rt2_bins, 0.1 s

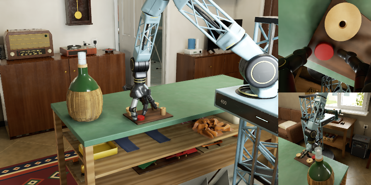R 365 -469 32, 0 0 -100, -84 -54 0, 61, tips 0 -43 175, 30 123 159, 0 41 178, -30 123 158. Base. Camera 992 850 612, -41 -86 -30, -90 43 -1

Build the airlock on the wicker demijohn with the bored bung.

0 128 128 128 128 128 128 151 128 128 128 128 128 128 128 128 128 128 128 128 128 128 128
